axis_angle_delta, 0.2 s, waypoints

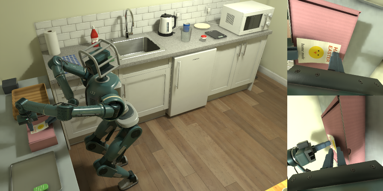R 440 49 921, 89 2 -46, -46 -1 -89, 12. L 546 53 908, 1 -2 -100, 100 1 1, 0. Base. Camera 389 1397 2000, -35 -73 -59, -90 44 0

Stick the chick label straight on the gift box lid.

right position: -2.0 0.0 0.1; rotation: 0.00 1.00 0.03 0.6
left position: 0.0 0.0 -0.2
